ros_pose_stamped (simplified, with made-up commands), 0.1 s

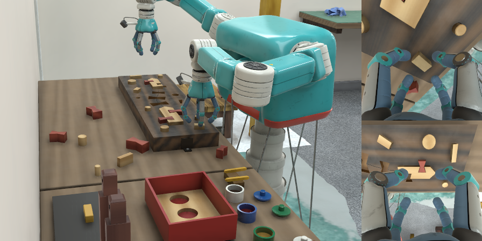R 341 -384 183, -1 0 -100, -79 -61 1, 60, tips 0 -36 123, 36 0 123, 0 37 124, -37 0 124. L 339 115 77, 1 0 -100, -34 -94 0, 47, tips 0 30 123, 32 0 123, 0 -30 123, -32 0 123. Base. Camera 938 1355 599, -37 -86 -36, -92 39 3
right_pose: {position: {x: 0.3406, y: -0.3841, z: 0.1834}, orientation: {x: 0.898, y: -0.439, z: -0.005, w: 0.004}}
right_gripper: {position: 0.0601}
right_thumb: {thumb_x: 0.0000, thumb_y: -0.0364, thumb_z: 0.1234}
right_index: {index_x: 0.0363, index_y: 0.0000, index_z: 0.1232}
right_middle: {middle_x: 0.0000, middle_y: 0.0370, middle_z: 0.1235}
right_ring: {ring_x: -0.0368, ring_y: 0.0000, ring_z: 0.1235}
left_pose: {position: {x: 0.3388, y: 0.1150, z: 0.0775}, orientation: {x: -0.985, y: 0.173, z: -0.003, w: 0.001}}
left_gripper: {position: 0.0467}
left_thumb: {thumb_x: 0.0000, thumb_y: 0.0303, thumb_z: 0.1226}
left_index: {index_x: 0.0316, index_y: 0.0000, index_z: 0.1231}
left_middle: {middle_x: 0.0000, middle_y: -0.0298, middle_z: 0.1231}
left_ring: {ring_x: -0.0320, ring_y: 0.0000, ring_z: 0.1229}
base: {forward: 0.0000, left: 0.0000, turn_left: 0.000}

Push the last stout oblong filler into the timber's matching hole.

right_pose: {position: {x: 0.3407, y: -0.3841, z: 0.1831}, orientation: {x: 0.898, y: -0.439, z: -0.005, w: 0.004}}
right_gripper: {position: 0.0597}
right_thumb: {thumb_x: 0.0000, thumb_y: -0.0365, thumb_z: 0.1234}
right_index: {index_x: 0.0368, index_y: 0.0000, index_z: 0.1238}
right_middle: {middle_x: 0.0000, middle_y: 0.0371, middle_z: 0.1234}
right_ring: {ring_x: -0.0369, ring_y: 0.0000, ring_z: 0.1235}
left_pose: {position: {x: 0.3387, y: 0.1150, z: 0.0789}, orientation: {x: -0.985, y: 0.173, z: -0.002, w: 0.001}}
left_gripper: {position: 0.0437}
left_thumb: {thumb_x: 0.0000, thumb_y: 0.0283, thumb_z: 0.1226}
left_index: {index_x: 0.0282, index_y: 0.0000, index_z: 0.1230}
left_middle: {middle_x: 0.0000, middle_y: -0.0291, middle_z: 0.1227}
left_ring: {ring_x: -0.0288, ring_y: 0.0000, ring_z: 0.1229}
base: {forward: 0.0001, left: 0.0000, turn_left: 0.000}
